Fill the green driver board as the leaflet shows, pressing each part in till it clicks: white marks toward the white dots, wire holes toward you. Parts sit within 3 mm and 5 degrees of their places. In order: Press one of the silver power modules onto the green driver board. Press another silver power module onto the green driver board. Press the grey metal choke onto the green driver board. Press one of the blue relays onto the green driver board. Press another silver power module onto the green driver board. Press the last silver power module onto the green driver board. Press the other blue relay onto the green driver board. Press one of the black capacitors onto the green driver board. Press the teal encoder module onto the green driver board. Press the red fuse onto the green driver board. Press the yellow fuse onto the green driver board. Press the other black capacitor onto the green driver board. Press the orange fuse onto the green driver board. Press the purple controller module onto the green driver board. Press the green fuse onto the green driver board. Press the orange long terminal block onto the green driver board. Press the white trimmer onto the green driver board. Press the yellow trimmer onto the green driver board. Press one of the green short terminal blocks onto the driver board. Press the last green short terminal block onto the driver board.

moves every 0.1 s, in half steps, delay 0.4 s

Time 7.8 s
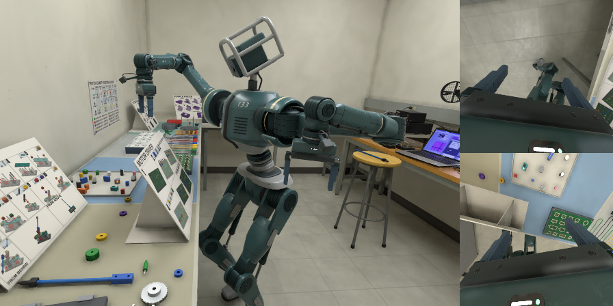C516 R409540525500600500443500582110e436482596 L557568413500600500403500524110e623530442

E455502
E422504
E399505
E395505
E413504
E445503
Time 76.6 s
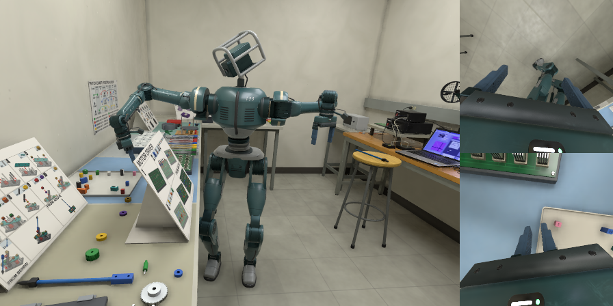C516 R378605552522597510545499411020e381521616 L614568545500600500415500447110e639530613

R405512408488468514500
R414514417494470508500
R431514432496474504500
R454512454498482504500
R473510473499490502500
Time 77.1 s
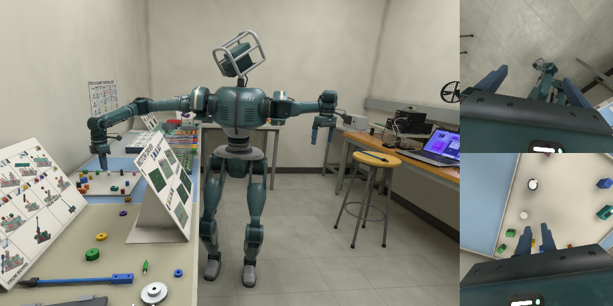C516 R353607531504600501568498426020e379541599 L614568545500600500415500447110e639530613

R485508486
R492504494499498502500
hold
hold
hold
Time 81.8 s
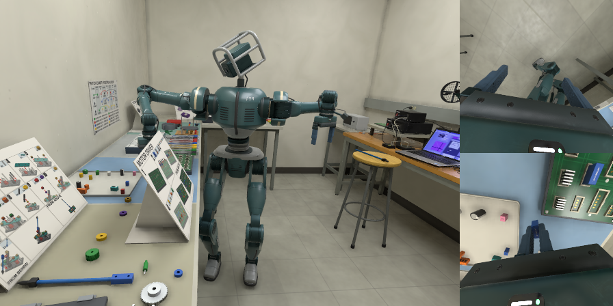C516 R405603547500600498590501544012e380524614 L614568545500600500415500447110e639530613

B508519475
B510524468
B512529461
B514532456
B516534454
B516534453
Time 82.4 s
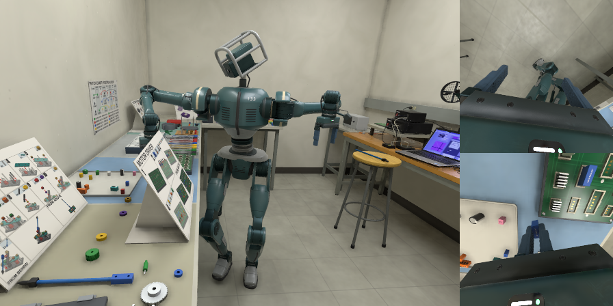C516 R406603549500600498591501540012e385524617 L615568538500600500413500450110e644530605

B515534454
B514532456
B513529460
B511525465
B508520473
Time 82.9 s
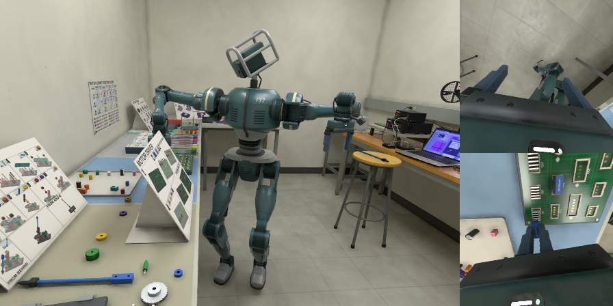C516 R415603556500600498597501525012e405524627 L619568511500600501406500465110e658530573

B506515480
B503508489
hold
hold
hold
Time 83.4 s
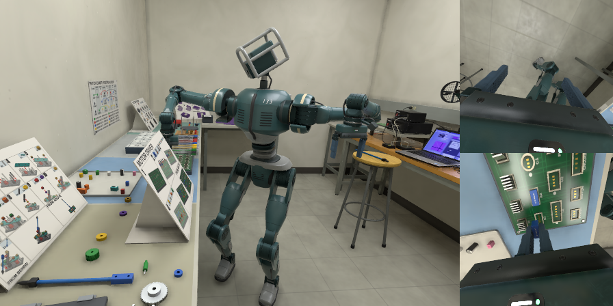C516 R423603561499600499599501511012e423524633 L619568488500600501402500478110e666530544

hold
hold
hold
R500510498
R503520494
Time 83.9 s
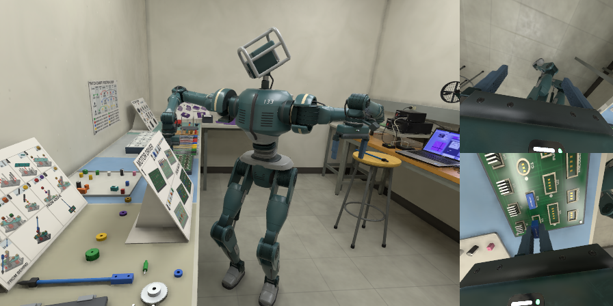C516 R424603562499600498600501509012e425524634 L619568485500600500402500480110e666530540

R502528496
R502532498
R500526500
R500518500
R500512500
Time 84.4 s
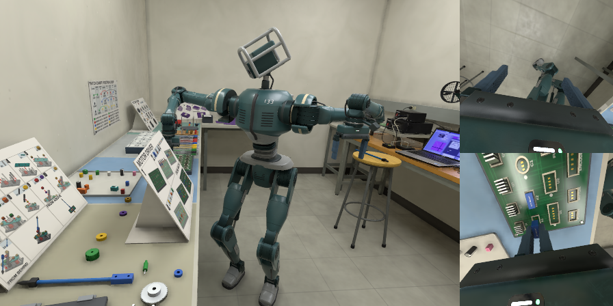C516 R424605561499600498600501510012e425525633 L619568485500600500402500480110e666530540

R500512500
R500514500
R500516500
R500514500
hold
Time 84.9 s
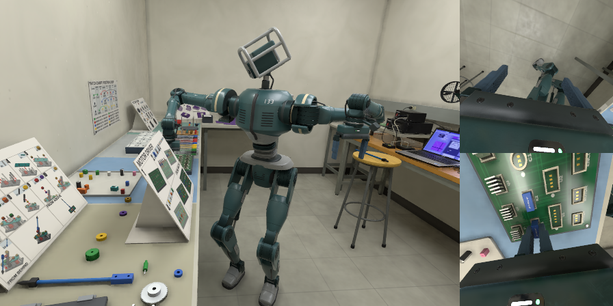C516 R424610561499600498600501509012e424527631 L619568485500600500402500480110e666530540

hold
hold
R500504500
R500502500
R500500500
R500498500
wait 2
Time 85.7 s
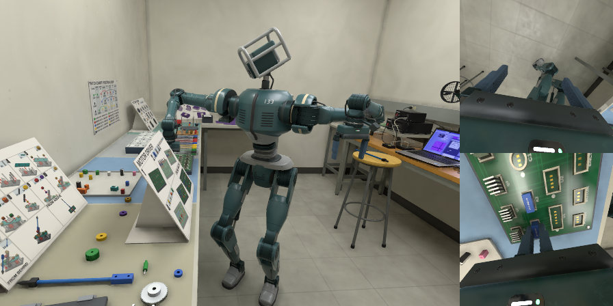C516 R424611561499600499600501509012e423528631 L619568485500600500402500480110e666530540

R500502500
R500506500
hold
R500504500500500500514
R500502500500500500513
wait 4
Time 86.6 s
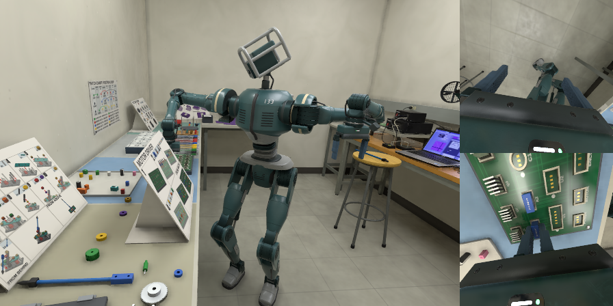C516 R424612561499600499600501509018e423528631 L619568485500600500402500480110e666530540

R500494500
R500484500
R500476500
R498474498500498500500
R487478493500494500500
R469482489500488498500
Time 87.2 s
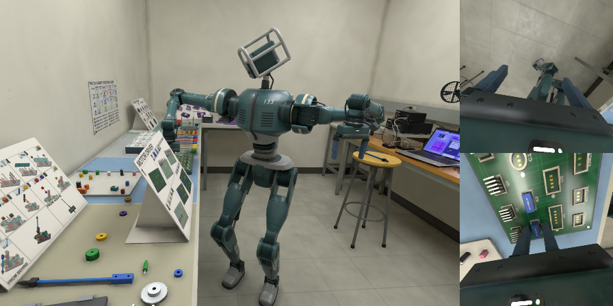C516 R424611561499600499600501509025e423528631 L619568485500600500402500480110e666530540

R438488478500478498500
R413494465500468500500
R392502457500460500500
R380504454500456500500
R374508451500452502500
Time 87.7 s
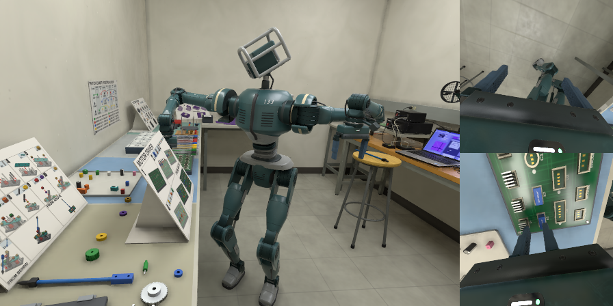C516 R419605559500600499599500516025e424527632 L619568485500600500402500480110e666530540

R374510451500452502500
R390514459500458502500
R409514465500466502500
R438516476500476502500
R465516486500486502500
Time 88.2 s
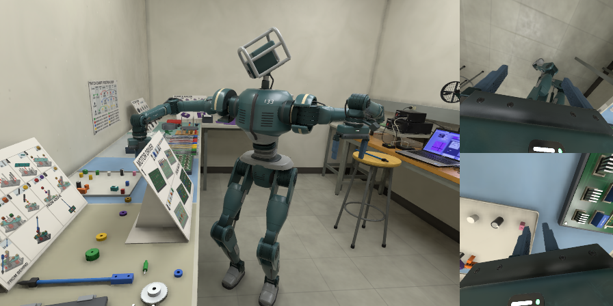C516 R388606548501600499585500552025e418541619 L619568485500600500402500480110e666530540

R482512494
R492504497
R496502500
hold
hold
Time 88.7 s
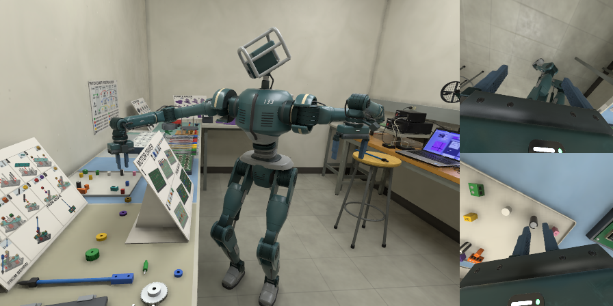C516 R371609542501600498571500571025e415551602 L619568485500600500402500480110e666530540

R500500500
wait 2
R498504502
R496510504502500502500
R496524502
R498532500
R500526500
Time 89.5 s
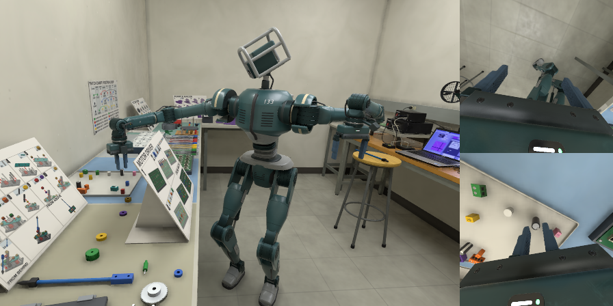C516 R370610541500600498571501571025e415551602 L619568485500600500402500480110e666530540

R500514500
hold
hold
R500500500500500500484
hold
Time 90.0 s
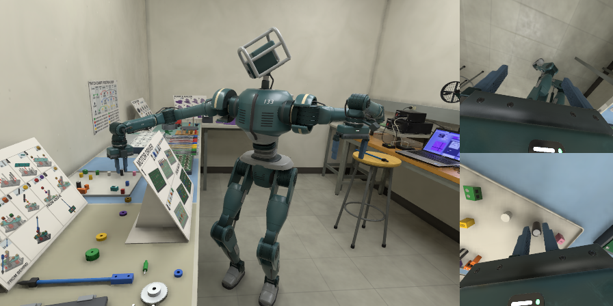C516 R369615542499600499571501571025e416553601 L619568485500600500402500480110e666530540

hold
hold
hold
hold
R500486500
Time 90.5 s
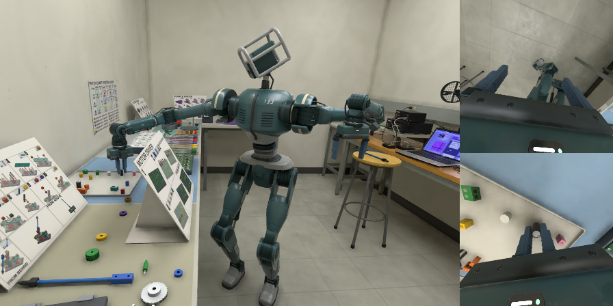C516 R369616542499600499571501571017e416553601 L619568485500600500402500480110e666530540

R502470502
R511448511500508500500
R526434523500516500500
R546436543498530500500
R566452561500544498500
R583464577500558498500
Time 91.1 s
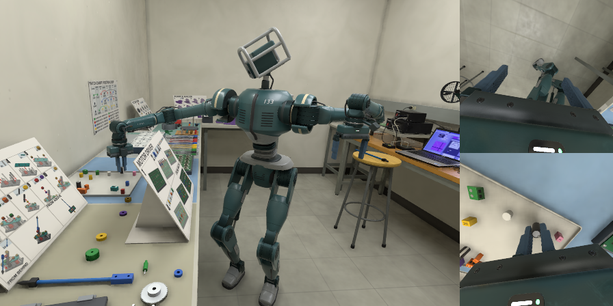C516 R369612542499600499571501570016e415552601 L619568485500600500402500480110e666530540

R590474585500564498500
R597484592500566498500e549392595
R599492592498566498500e560400584
R598500590498566498500e567406571
R596508588498566498500e571412557
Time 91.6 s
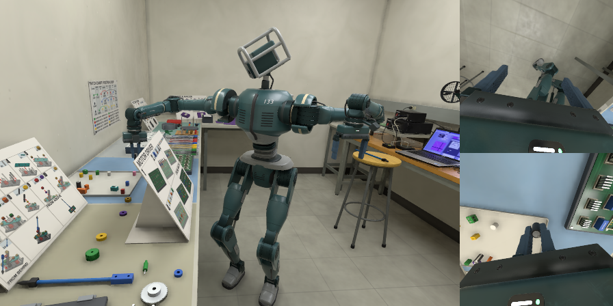C516 R386598556498600499592502539016e418539621 L619568485500600500402500480110e666530540

R587520579500560498500e562430540
R572528565500550498500e549452529
R548538545500532498500
R526542525500518498500
R513532511500508500500
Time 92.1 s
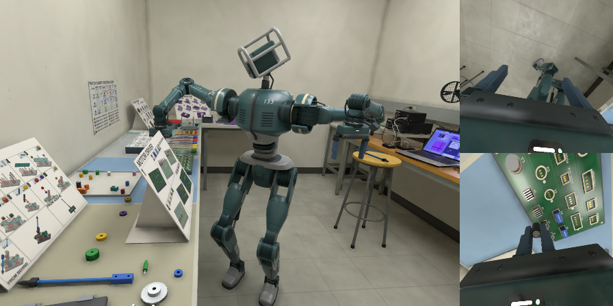C516 R412598580498600499598501480016e435512642 L619568485500600500402500480110e666530540

R506514505500504500500
R502504502
hold
hold
hold
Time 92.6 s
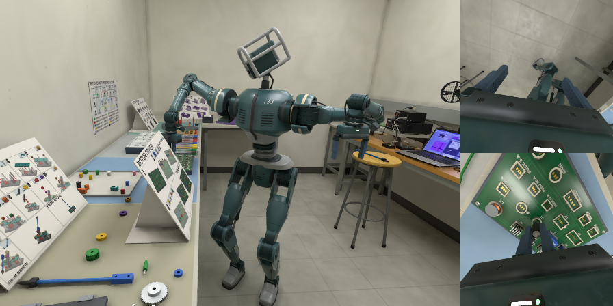C516 R421606588499600499591500459016e441506645 L619568485500600500402500480110e666530540

R500508498
R500516498500498500500
R500518498
R500516498
R500512500
R500510500
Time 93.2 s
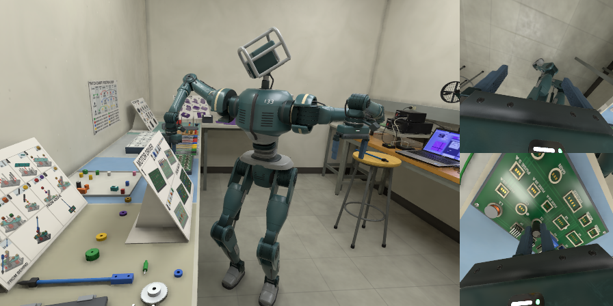C516 R421607588499600499591500459016e440506645 L619568485500600500402500480110e666530540

R500508500
R500508500
R500508500
hold
hold
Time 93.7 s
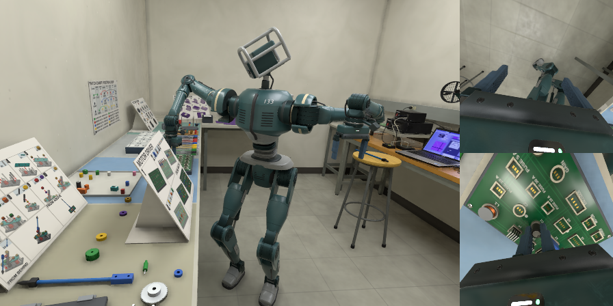C516 R421611588499600499591500460016e438508644 L619568485500600500402500480110e666530540

R500504500
R500500500
R500498500
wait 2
R500502500
R500506500
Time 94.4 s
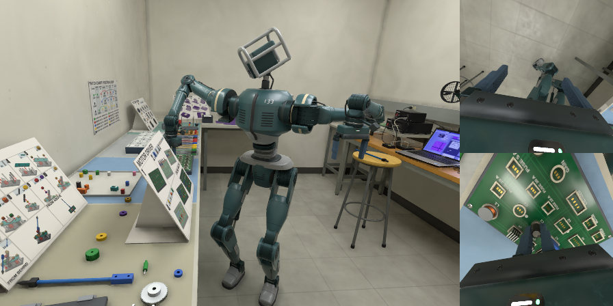C516 R421611588500600499591500459016e438508644 L619568485500600500402500480110e666530540

R500504500
R500502500500500500515
R500502500500500500508
hold
hold
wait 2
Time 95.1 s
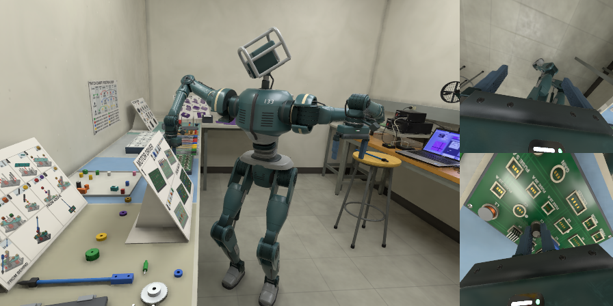C516 R421611588499600499591500459022e438508643 L619568485500600500402500480110e666530540

R500490500
R500480500
R500472500
R498470498500498500500
R493474485500492500500
R487482469500482500500
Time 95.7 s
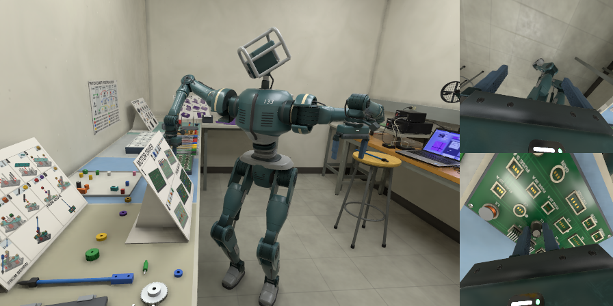C516 R421610588499600499591500459024e438508644 L619568485500600500402500480110e666530540

R474492443500466500500
R460498418500452500500
R452502395500440498500
R449504386500434500500
R446506380500430500500
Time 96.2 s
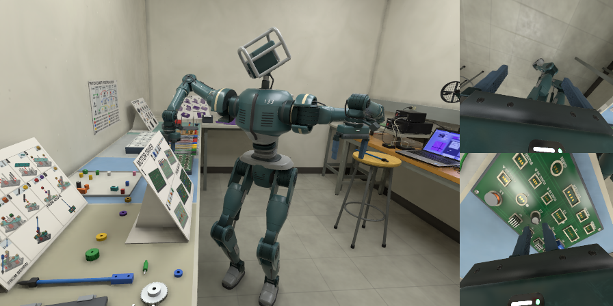C516 R419604583499600499595501468024e439507644 L619568485500600500402500480110e666530540

R446508378500428500500
R446510378500428500500
R446512380498430502500e473586385
R446514380498430502500
R444514378498428502500
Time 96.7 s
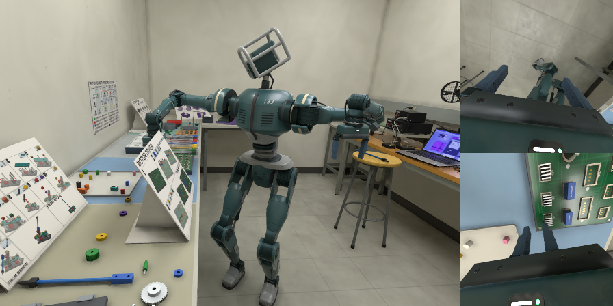C516 R405604555500600499597500526024e422530629 L619568485500600500402500480110e666530540

R444518380500428502500
R443520382500430504500
R450518395498438504500
R456516413498448504500
R468516442500464504500
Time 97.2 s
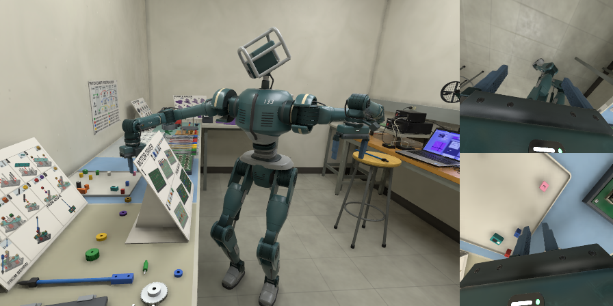C516 R390608523502600499561500580024e415553597 L619568485500600500402500480110e666530540

R479514468500480504500
R487508487498492504500
R490502495498496502500
hold
R498500498
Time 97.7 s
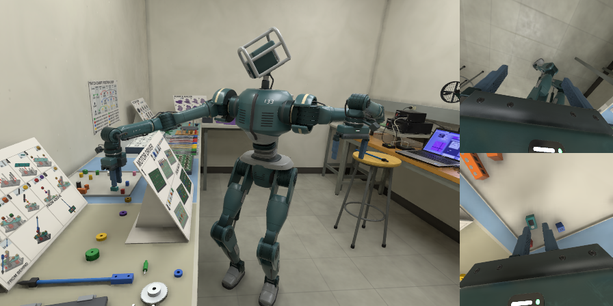C516 R380613500502600500518500598024e421554564 L619568485500600500402500480110e666530540

hold
hold
R498504502
R496508502500502502500
R496512502
R498514500
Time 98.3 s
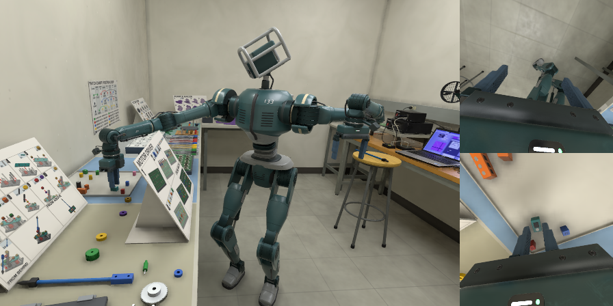C516 R379614499501600499515501599024e422553560 L619568485500600500402500480110e666530540

R500512500
R500508500
hold
hold
R500500500500500500485
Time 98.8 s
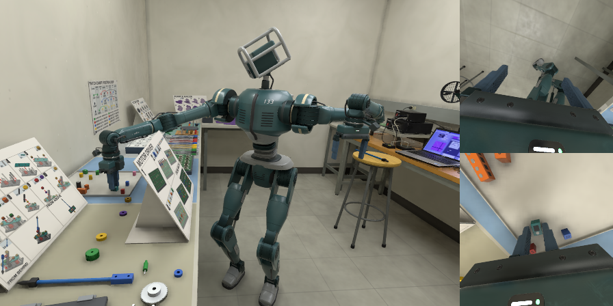C516 R378616499500600499516501599024e422554560 L619568485500600500402500480110e666530540

hold
hold
hold
hold
hold
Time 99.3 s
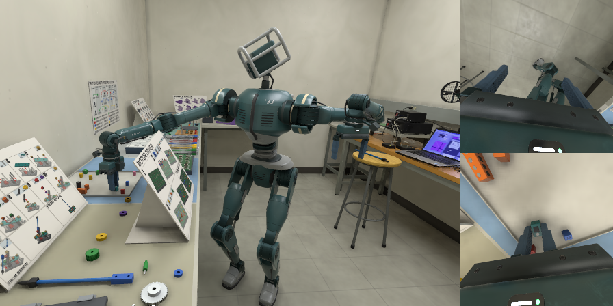C516 R378617499500600499516501599017e422554560 L619568485500600500402500480110e666530540

R500488500
R502476500
R505470509500504500500
R512468521500510500500
R526456539500518500500
R538440558500526498500
R549426575500534498500
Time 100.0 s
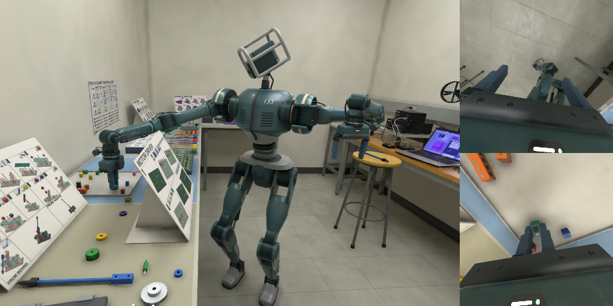C516 R378615499500600499516501599017e422554561 L619568485500600500402500480110e666530540

R558420588500540498500
R559420590500542498500
R561422595500544498500
R566436601502548496500
R568456605502550496500
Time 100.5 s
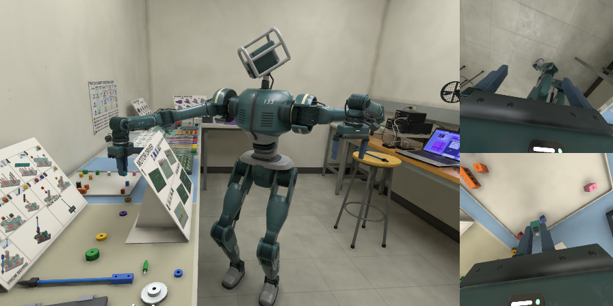C516 R386600511499600498535502594017e415551581 L619568485500600500402500480110e666530540

R570488607500550498500
R569520609500550498500
R570544607500550498500
R568556605500550498500
R566562601498548498500e562418583
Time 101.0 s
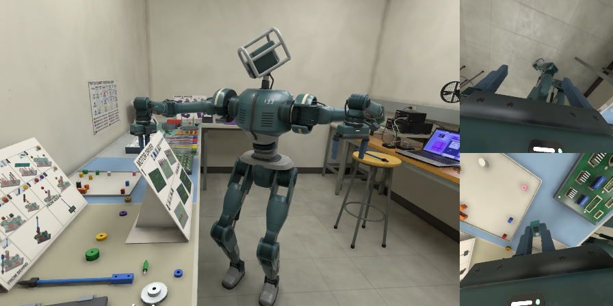C516 R403583537499600499570502572017e415542610 L619568485500600500402500480110e666530540

R565562597498546498500
R554560584500540498500
R543558569500530498500
R528544543500520500500
R516526524500510500500
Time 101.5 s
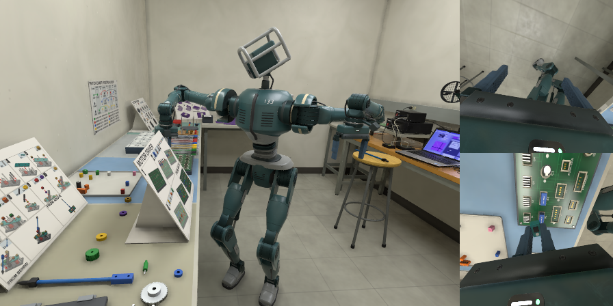C516 R422594565499600499594502534017e429521638 L619568485500600500402500480110e666530540

R505512511500504500500
hold
R500502500
hold
hold
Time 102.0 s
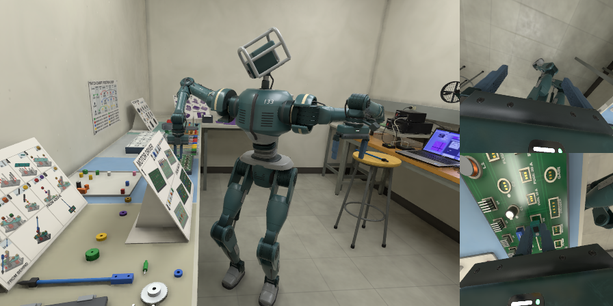C516 R432606579499600499599501510017e436512644 L619568485500600500402500480110e666530540

hold
R500508500502500500500
R500516500
R500518500
R500514500
R500510500
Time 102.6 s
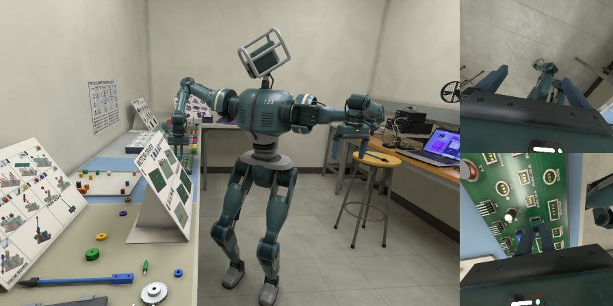C516 R433608580499600499600501509017e436512644 L619568485500600500402500480110e666530540

R500510500
R500508500
R500508500
hold
hold
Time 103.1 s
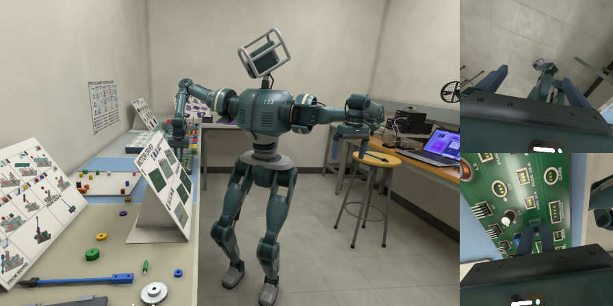C516 R433611580499600499600501509017e434514642 L619568485500600500402500480110e666530540

R500506500
R500502500
R500500500
hold
R500498500
hold
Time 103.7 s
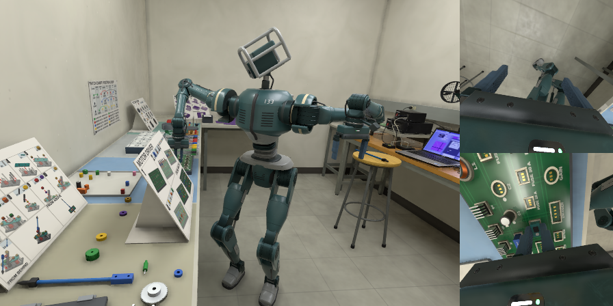C516 R433612580499600499600501509017e434514642 L619568485500600500402500480110e666530540

hold
R500504500
R500508500
R500506500
R500504500500500500515
R500504500500500500509
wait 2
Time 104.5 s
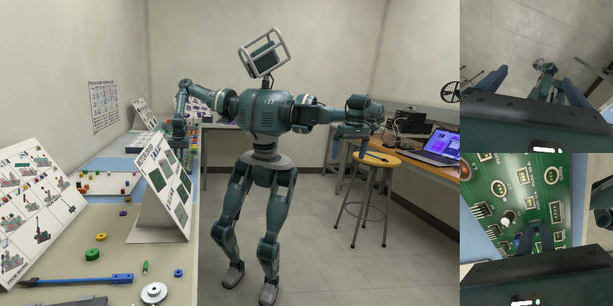C516 R433612580499600499600501509017e434514642 L619568485500600500402500480110e666530540

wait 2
R500486500
R500474498500500500493
R495472489500504500500
R490472477500510500500
R480460456500522500500
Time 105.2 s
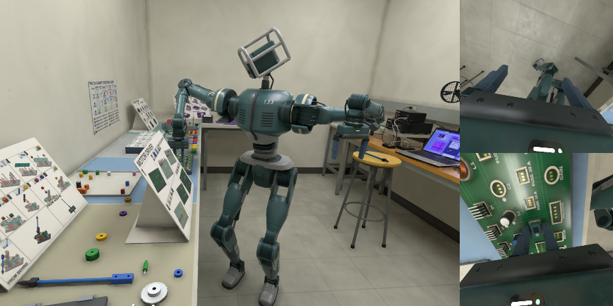C516 R433612580499600499600501509026e434514642 L619568485500600500402500480110e666530540

R470446435500534500500
R460436414500544500500
R456432401500550500500
R454432397500552500500
R452432395500552500500
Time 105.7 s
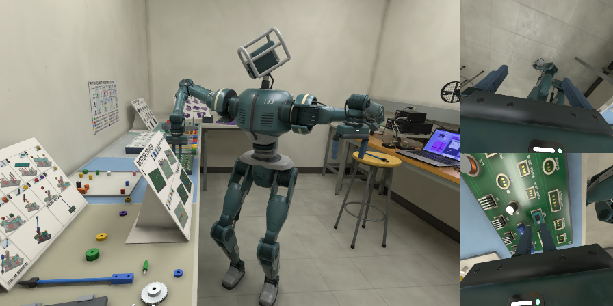C516 R430604575499600499600501501019e434514642 L619568485500600500402500480110e666530540

R452434395500554500500
R452436395500554500500e462564380
R450444393500554500500e471540366
R451460389502556502500e481516369
R451502391502556502500e493514385
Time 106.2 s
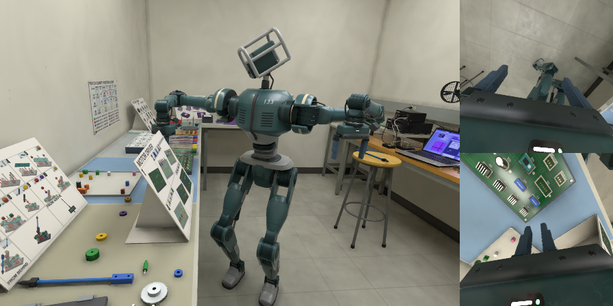C516 R418586550500600499591500458019e420533626 L619568485500600500402500480110e666530540

R452544397500554502500e504518402
R457582409500548502500
R462600422500540504500
R465610428500538504500
R467608430500536502500
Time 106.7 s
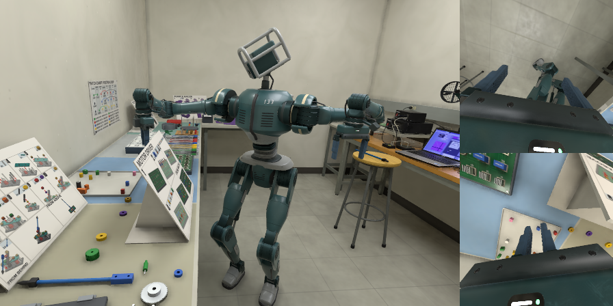C516 R405575522501600499558499418019e413543593 L619568485500600500402500480110e666530540

R470600439500532502500
R473584449498526504500
R481558466498518504500
R488534481500510502500
R493516491500504502500
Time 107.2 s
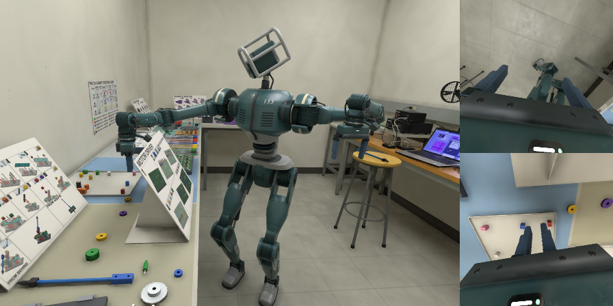C516 R395599500502600500522499403019e418552571 L619568485500600500402500480110e666530540

R496506498
R498504500
hold
hold
hold
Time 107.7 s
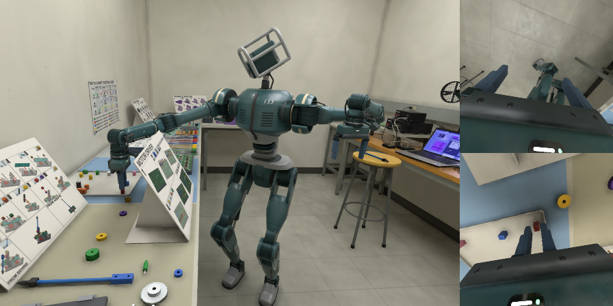C516 R391612492501600499507499400019e423555560 L619568485500600500402500480110e666530540

R498504502
R496510502500502502500
R496516502
R498518500
R500516500
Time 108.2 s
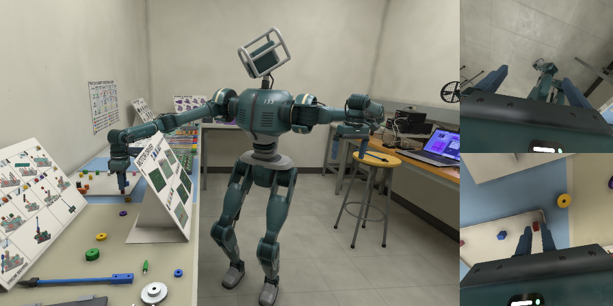C516 R391613492501600499508499400019e423555560 L619568485500600500402500480110e666530540

R500510500
hold
hold
R500500500500500500481
hold
